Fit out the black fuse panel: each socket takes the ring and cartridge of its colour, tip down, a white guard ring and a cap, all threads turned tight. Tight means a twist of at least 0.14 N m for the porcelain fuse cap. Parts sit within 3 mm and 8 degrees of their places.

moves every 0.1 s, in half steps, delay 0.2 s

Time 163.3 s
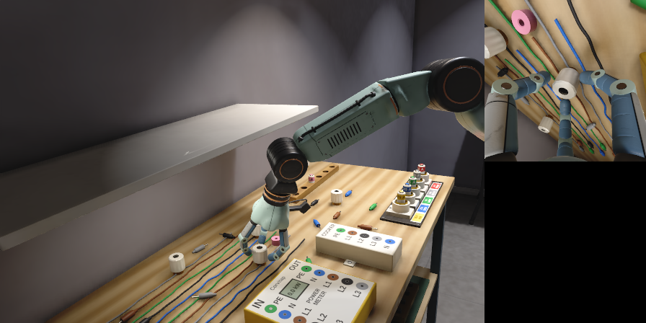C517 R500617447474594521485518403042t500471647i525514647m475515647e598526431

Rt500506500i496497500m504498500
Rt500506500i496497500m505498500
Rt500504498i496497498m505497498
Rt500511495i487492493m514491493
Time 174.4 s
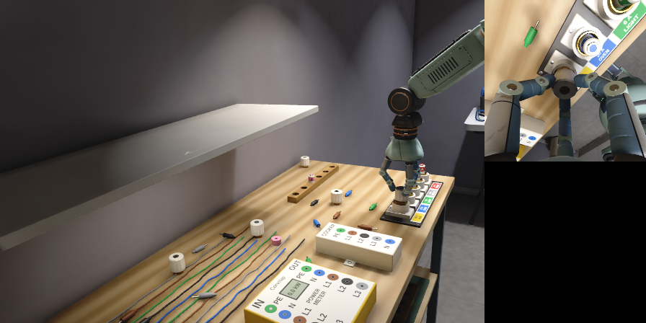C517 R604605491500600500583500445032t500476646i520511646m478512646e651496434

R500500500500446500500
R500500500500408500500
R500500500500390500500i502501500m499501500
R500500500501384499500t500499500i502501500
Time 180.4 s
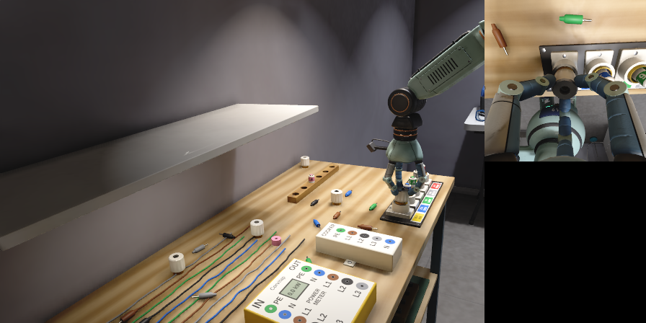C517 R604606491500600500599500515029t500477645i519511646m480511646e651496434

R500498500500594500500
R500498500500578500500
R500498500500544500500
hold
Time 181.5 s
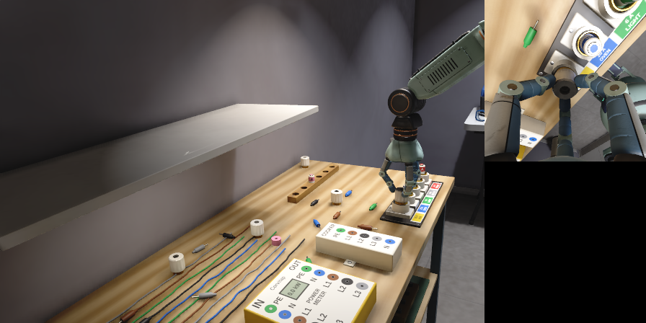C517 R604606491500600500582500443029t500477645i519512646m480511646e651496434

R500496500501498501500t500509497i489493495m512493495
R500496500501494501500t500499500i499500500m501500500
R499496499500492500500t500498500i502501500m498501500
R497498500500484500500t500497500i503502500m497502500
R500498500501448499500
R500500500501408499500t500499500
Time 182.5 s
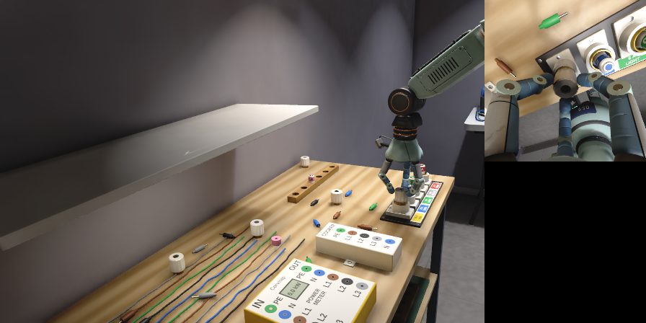C517 R604606491499600500599501513038t500473646i523514646m476513646e651496434

R500500500500384500500
R500500500500386500500
R500500500501386501500t500499500
R500500500501384501500
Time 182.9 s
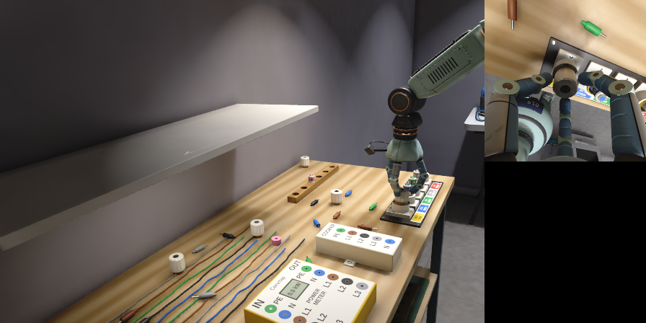C517 R604606491499600500563501578042t500471646i525515646m475514646e651496434

R500500500501384499500t500499501
R500500500501386499500
R500500500500386500500
R500500500500386500500
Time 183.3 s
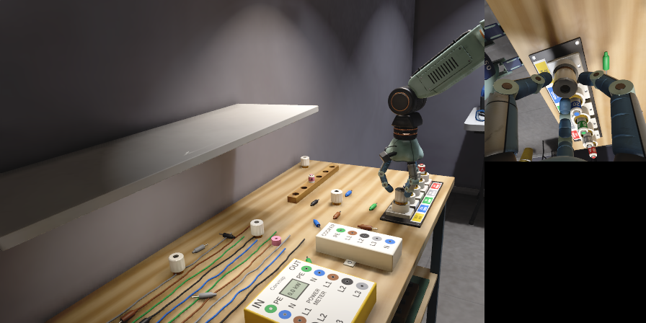C517 R604606491499600500471500596043t500470647i525515646m475514646e651496434

R500500500500386500500
R500500500501386499500
R500500500501384499500
R500500500500384500500
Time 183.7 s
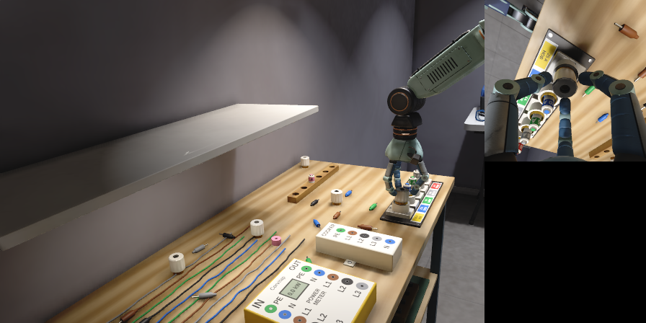C517 R604606491500600499408500540043t500470647i525515646m475514646e651496434

R500500500500384500500
R500500500501384501500
R500500500501384501500
R500500500501384499500
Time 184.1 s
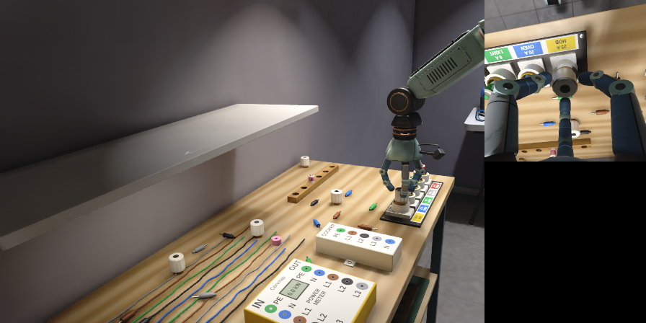C517 R604606491500600499406500466043t500470647i525515646m475514646e651496435

R500500500501384499500
R500500500500384500500
R500500500500386500500
R500500500503392500500
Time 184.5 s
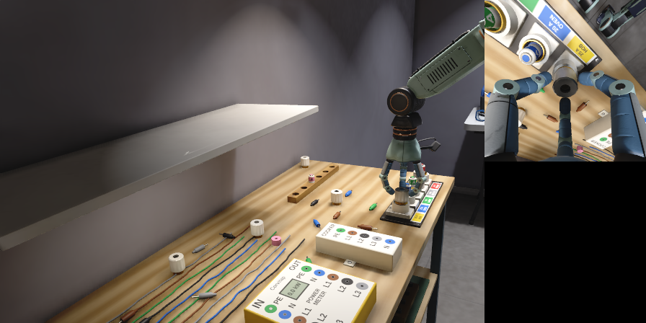C517 R604606491500600500467500406043t500470647i525515646m475514646e651496434

R500500500501432501500
R500500500500476500500
R500500500500496500500
hold
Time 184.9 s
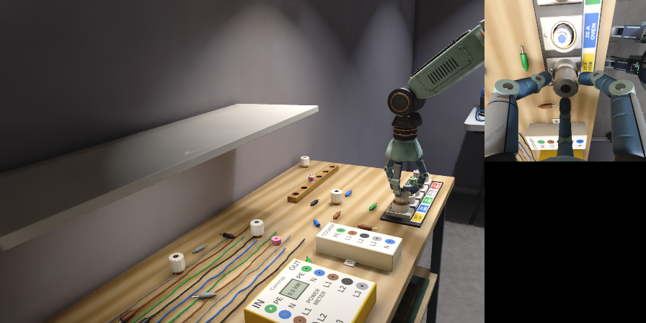C517 R604606491499600500538500407043t500470647i525515646m475514646e651496434

hold
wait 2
R500502500
hold
R500502500
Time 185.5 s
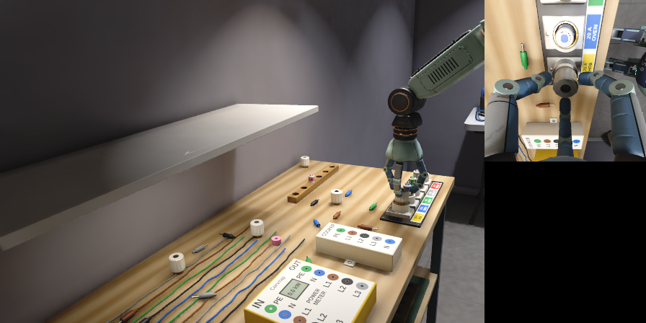C517 R604606491499600500538501408043t500470647i525515646m475514646e651496434

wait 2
R500500500500504500500t500506500i496497500m504498500
R500500500500506500500
R500500500500508500500t500506500m504498500
R500500500500514500500t500506500i496498500m504498500
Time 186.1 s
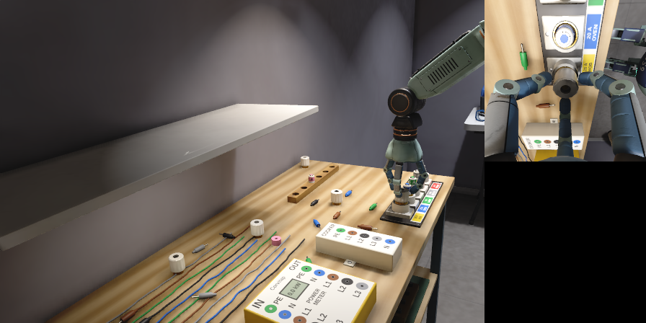C517 R604606491499600500536501407038t500473647i524514646m476514647e651496434

R500500500500550500500t500501499i499500500m504498500
R500500500500590500500t500505498i494497498m505497498
R500502500499606501500t500512494i485492493m513491493
R500502500499608501500t500520491i477487487m521487487
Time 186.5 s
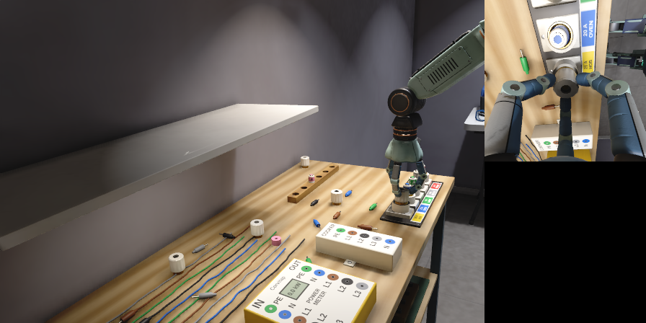C517 R604606491500600501509501400033t500476647i523513647m479513647e651496434

R501500499497610500500t500521490i475487486m522486486
R501498499497610500500t500520491i476487487
R500498500499612501500m522487487
R499498499500610500500
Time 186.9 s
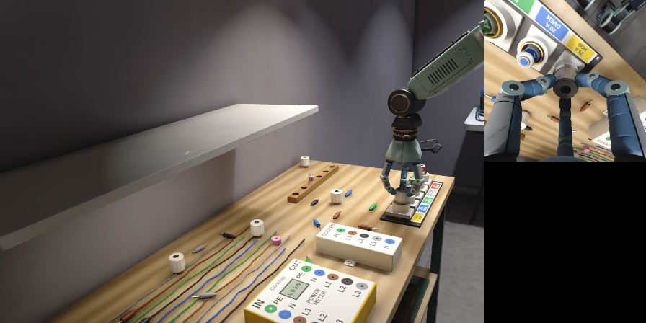C517 R604606491500600500433500425030t500478646i520512646m480511646e651496435

R499498499500610500500i477487487
R499498499499610501500
R499498499499610501500
R499498499499612501500
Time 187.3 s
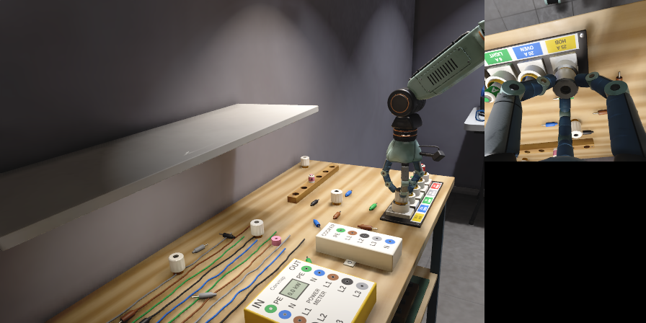C517 R604607491500600500400500499030t500478646i520511646m480511646e651496435

R499498499500610503500
R497498500500608503500
R497498500499608501500
R497498500499612501500
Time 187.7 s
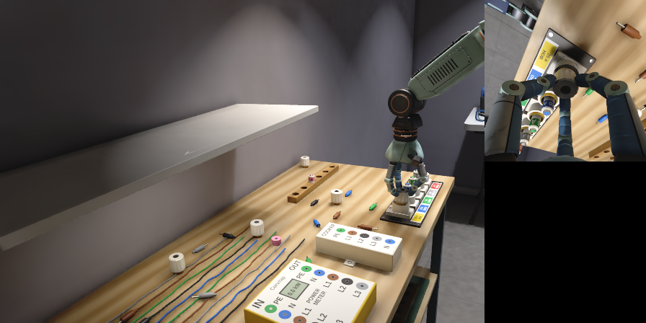C517 R604607491499600500425499566030t500478646i520512646m480511646e651496434

R497498500500610500500
R499498501500610500500
R499498501500610503500
R499498501500606503500
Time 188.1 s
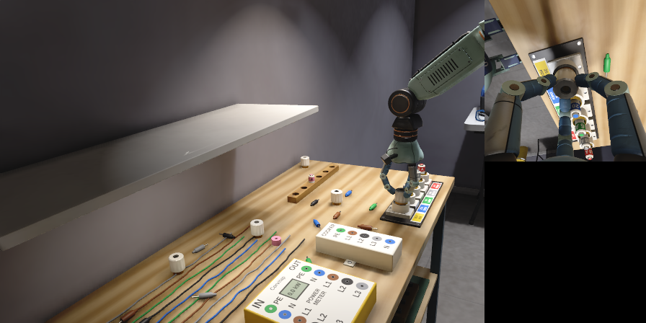C517 R604607491500600500508500600029t500478646i520512646m480511646e651496435

R499498501500584500500
R499498501500560500500
R499498501501546501500
R499498501501542501500
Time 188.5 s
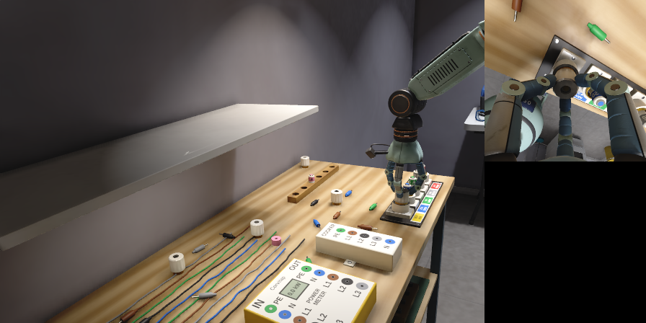C517 R604607491500600500570500572030t500478646i521511646m481512646e651496435

R499498501500540500500
R499498501500538500500
R500498503500530500500
R500498503500520500500t500519491i475489486m520484487
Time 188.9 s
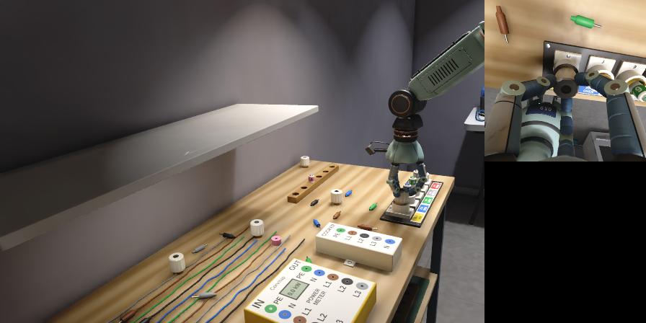C517 R604607491499600500588500547030t500478646i522510646m482513646e651496434

R499498504501514501500
R500500500500496500500i473491486m518482488
hold
hold
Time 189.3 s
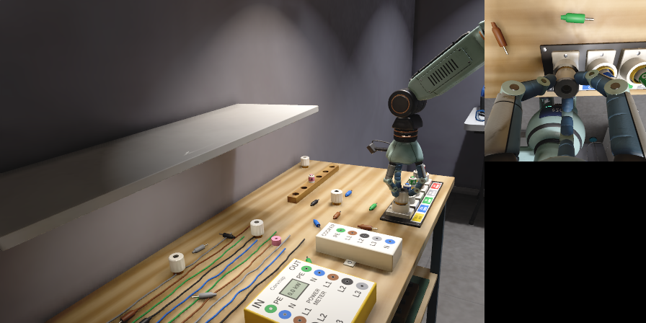C517 R604607490499600500594501535030t500478646i523509646m483514645e651496434

hold
Ri472492486m517481488
R500500503500500500500t500511496i484495494m511490495
R500500503500496500500t500501500i498499500m501499500
R500500500500494500500t500498500i502501500m499501500
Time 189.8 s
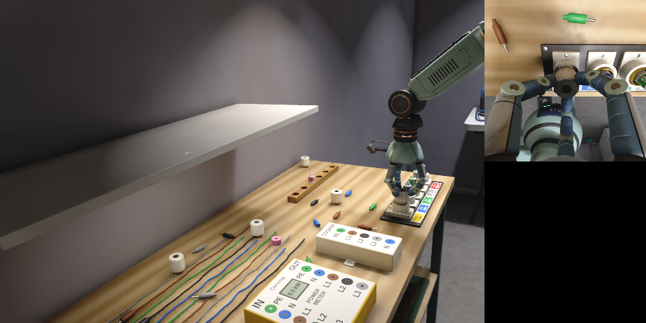C517 R604607490499600500592501539030t500478646i523510646m482513645e651496434

R500500500500494500500t500496500i503502500m497502500
R500500500500494500500t500491499i507505499m492504499
R500498500t500489500i508506500m489504500
R497484500t500493500i504505500m492502500
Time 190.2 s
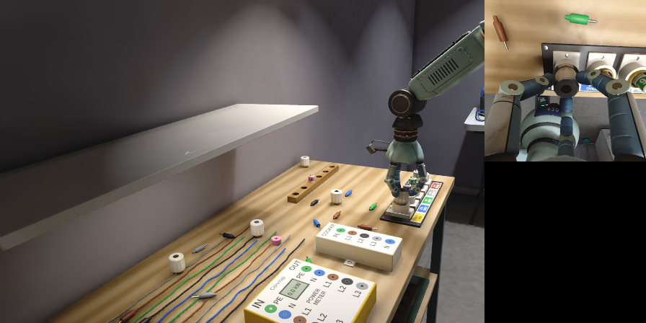C517 R604607490499600500590501543035t500475647i525511647m480515646e651496434

R493458499500498500500
R479444496503490503500i499501500
R453452490506478506500m499500501
R435470483507470507500
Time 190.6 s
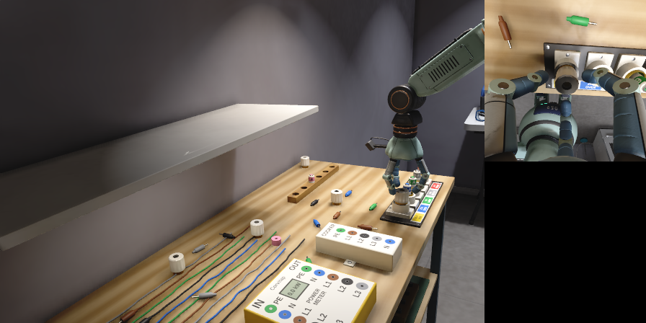C517 R603601490499600500589501546053t500466647i530517646m471518646e653495432

R427486480507468507500
R425496475508468509500
R422502473508466511500
R421506471508466511500
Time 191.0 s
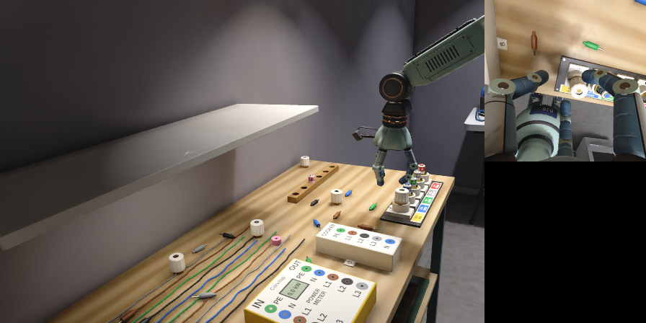C517 R591595487494600504579502562053t500465647i530517646m470518647e653495432

R418508471508466511500
R414510473508468511500
R411510473510468513500
R408510472510468513500
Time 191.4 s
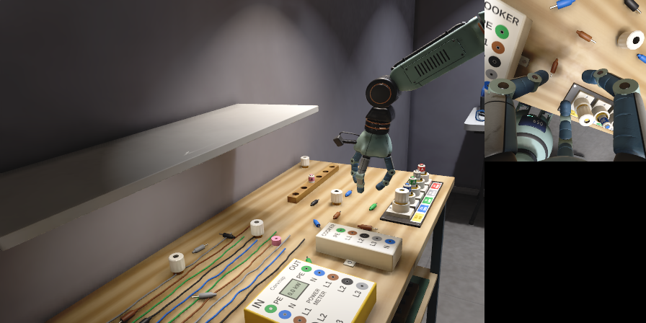C517 R573596481486599509560502580053t500465647i530517646m470518647e649496434

R408510472508468514500
R404510471510468516500
R404510471511470517500
R403510470513470516500
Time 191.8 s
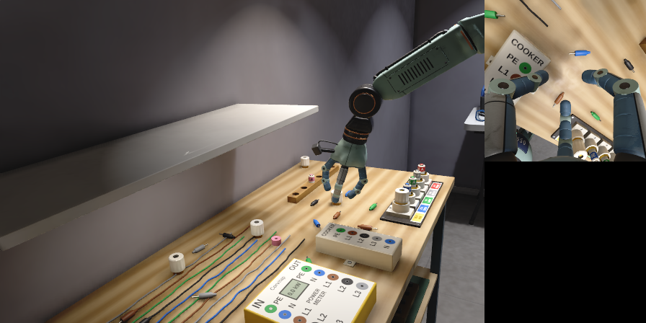C517 R550599475473596511536500593053t500465647i530517646m470518647e637500438

R401512471513470516500
R398512471511472517500
R400512470513474518500
R400512470514474520500
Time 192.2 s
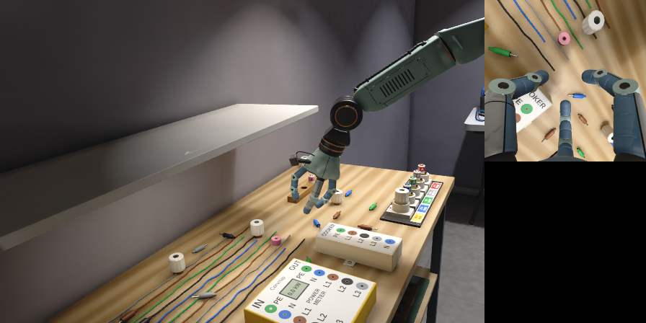C517 R528601468460591512514493599053t500466647i530517646m470518647e626505439

R400512470514474520500
R398512471514476520500
R398512471514476520500
R398512471514478520500
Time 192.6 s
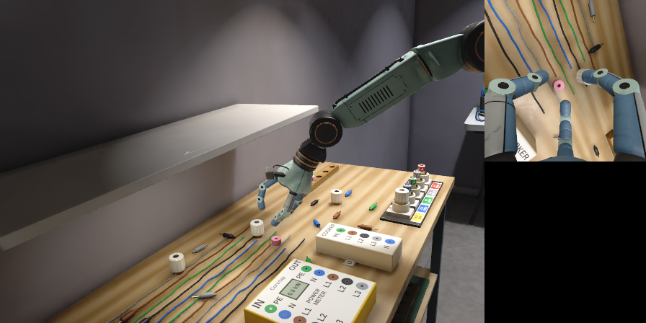C517 R508603462448585512498485599053t500466647i530517646m470518647e617511439

R398510474514480523500
R397510475514480523500
R400512472514482520500
R401512468511486517500
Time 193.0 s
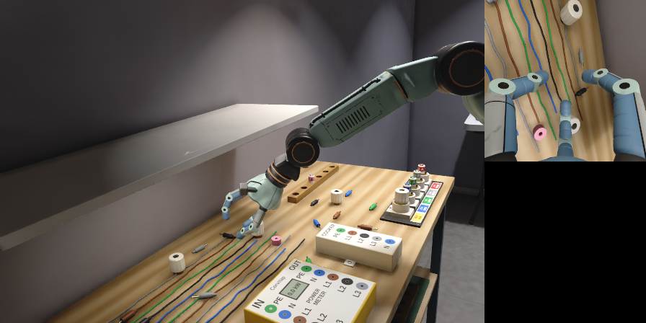C517 R482605455433574510484472595053t500466647i530517646m470518647e601524437

R401510463508490514500
R414508467504494510500
R439508476
R463506488
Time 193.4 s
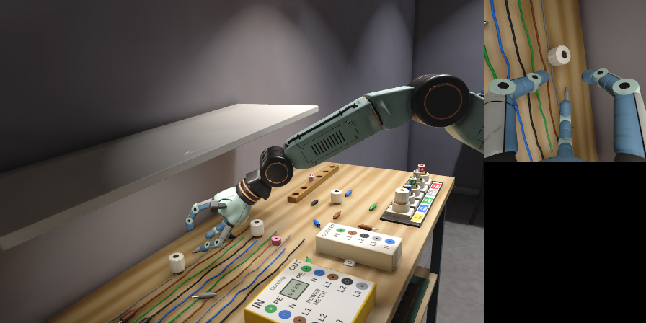C517 R461608447425566509478463590053t500465647i530517646m470518647e589540434

hold
R497502500
R501500501501500501500
hold
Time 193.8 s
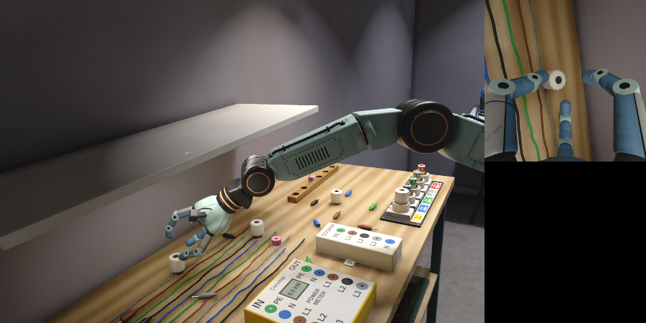C517 R454609445424565508478462590053t500466647i530517646m470518647e585545433

hold
R489512503
R479522504
R475526503
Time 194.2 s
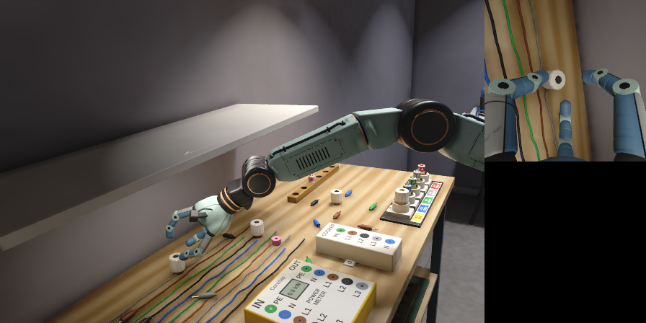C517 R454609445424564509478462590053t500466647i530517646m470518647e585546432

R479520501
R484514501
R490508501
hold
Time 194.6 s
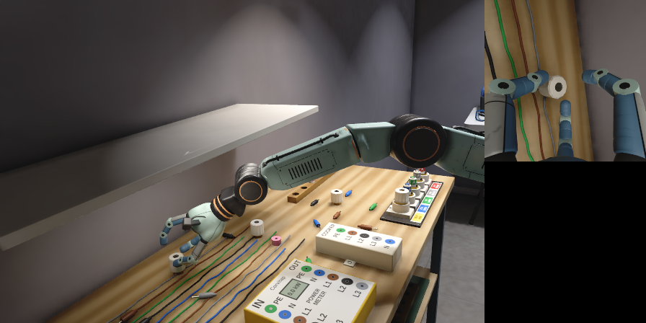C517 R449614445424564509478462590053t500466647i530517646m470518647e581555432

R499502501
hold
R500500500
hold
hold
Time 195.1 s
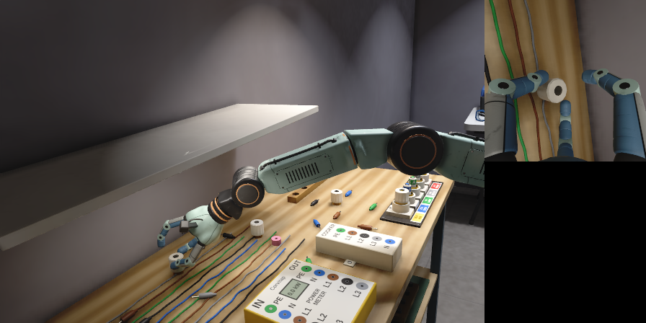C517 R448615446424564509478462590053t500466647i530517646m470518647e581556432

Rt500505500i491495500m505497500
hold
Rt500505500i496498500m505497500
Rt500505500i497498500m505497500
Rt500505500m504497500
Rt500506498i491495497m509494497
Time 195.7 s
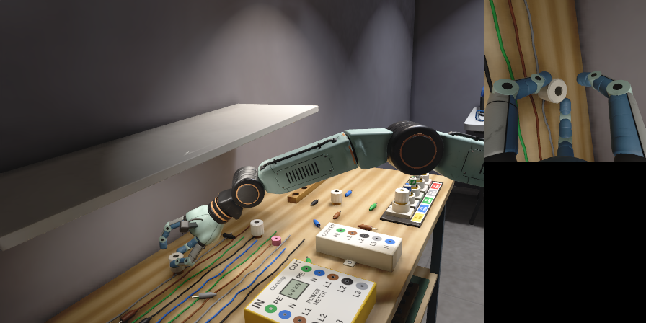C517 R448615445424564509478462590041t500471647i523513647m475515647e581556432

Rt500513495i483490492m518489491
Rt500518491i479488487m523485486
R510486501499502499500t500517493i486492492m518485489
R525462506496502499500t500518493i493496497m513481492
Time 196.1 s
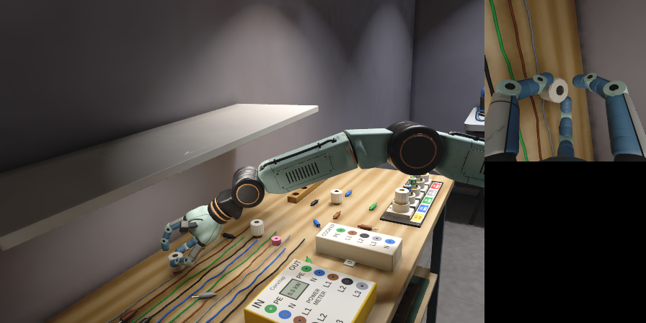C517 R448615445424564509478462590027t500473646i511506642m481516646e581556432

R551452509493502499500t500516494i500500502m508479494
R582462512490504496500t500515494i501501502m506479494
R602476518490506493500t500512496i505503504m503481496
R607484529492506491500t500509497i507504504m501484497
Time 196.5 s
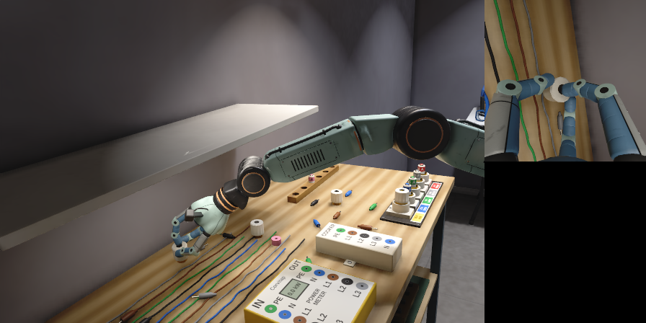C517 R456607447424565508479465591019t500474646i503501638m484517645e589540434

R603492542496506487500t500507498i509505505m500488498
R594496556497506483500t500506498i508505504m501491498
R586498564499506482500t500505498i507504503m502494498
R584498571499504479500t500504499i505503502m503495499
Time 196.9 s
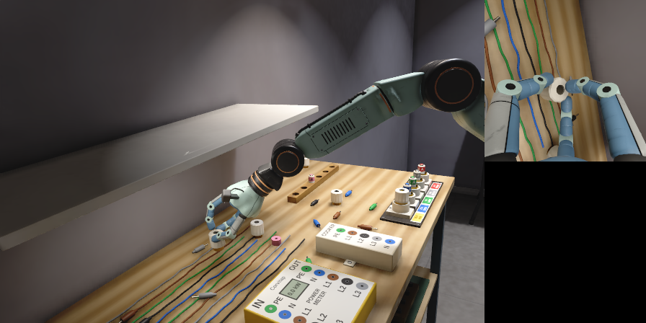C517 R479604454429570508482471594028t500473647i510506643m477514647e603522438

R583498576499500479500t500505499i502501501m505494498
R583500576499498479500t500508497i497498498m510492496
R584504574499498479500t500510496i494497497m512490495
R587506571500496480500t500508497i496498498m510491496
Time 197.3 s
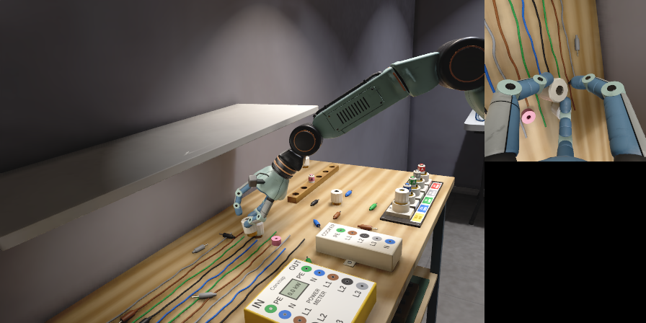C517 R498604469440579508479475595033t500473647i516509645m476514647e612516443

R587506568502494482500i499499500m508490496
R589508564499494482500i501500501m506490497
R593508563497492483500t500506498i502501501m505491497
R593506560497490486500t500505498i502502501m504491497
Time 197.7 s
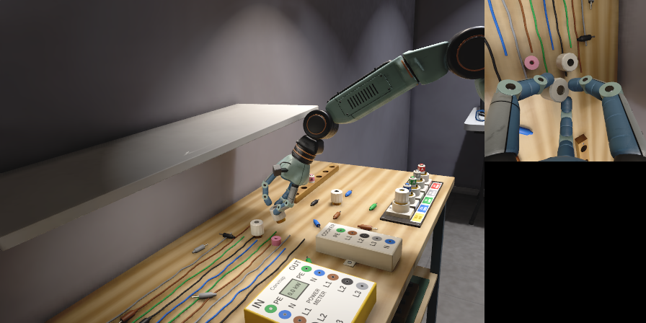C517 R517605484451587506473478594028t500474647i512507643m478515647e620512448

R594502553496490487500i503502501m503492498
R599500549493490490500
R604498543493488493500t500508497i498499499m508491496
R606496539492488494500t500511496i494496497m513489494
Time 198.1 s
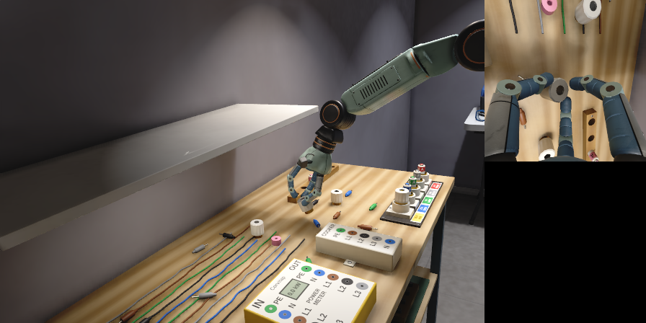C517 R538606496459591500464484592031t500473647i514508644m477514647e628508451

R606494530490488496500t500512496i492495496m514487493
R607490526490486499500
R609486519490486504500t500511496i498499499m510487494
R610482515490486510500t500509497i503502501m507488495
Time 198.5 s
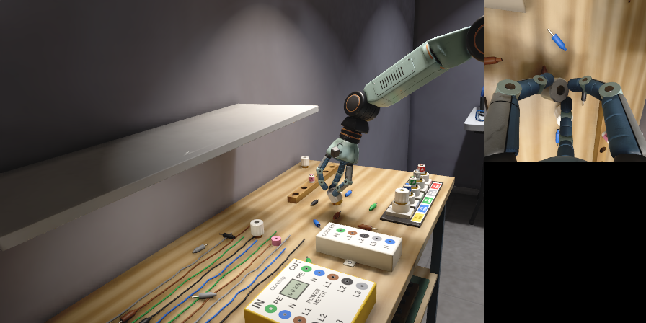C517 R562605504462592490456491589025t500474646i508505641m479515647e637505452

R609476508490488515500t500507498i506503503m504490497
R606470502493488521500t500505499i507504504m503491498
R605464498497488525500m503492498
R598460494503488531500i502502501
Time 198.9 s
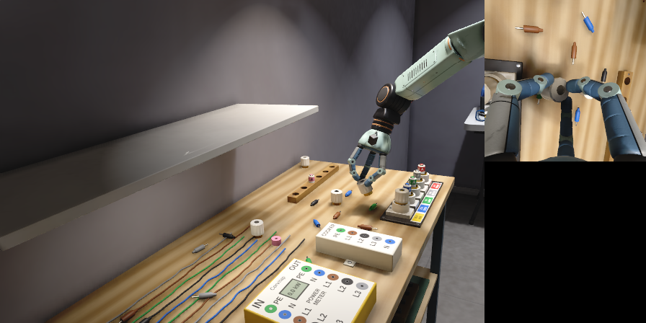C517 R582601506456587481449493586027t500473647i510506642m478515647e644502450

R585462492507490533500t500505498i502501500m504494498
R572466491511492534500i502501500m503495498
R555484493513494530500i502501501
R541508496513496524500t500507498i499499500m507493497
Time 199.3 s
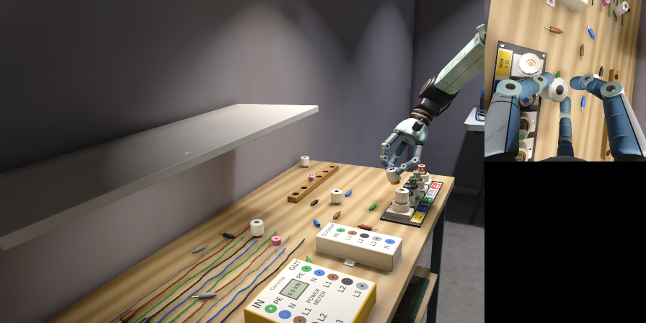C517 R605591504436574478446476580032t500472647i515509644m477514647e653498444

R525518497508498514500t500510496i494496497m512490494
R510512499503500506500t500513495i490494494m516488492
Ri492496496m514488493
Rt500511496i497498499m511487494
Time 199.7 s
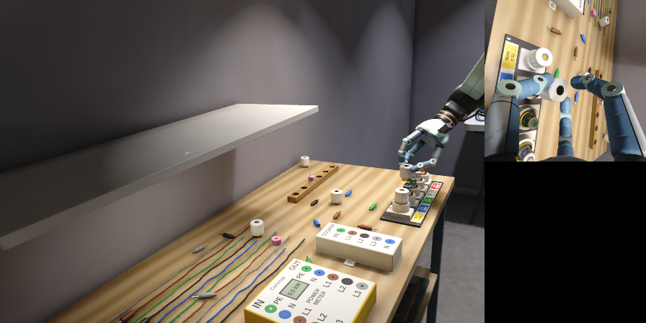C517 R612591503426565482449462577031t500473647i514508644m477514647e654498445

Ri500500501m508486495
R501502501t500509497i503502502m506487496
R504506501t500508497i504503502m504488497
R506510500t500507498i505503502m503489498
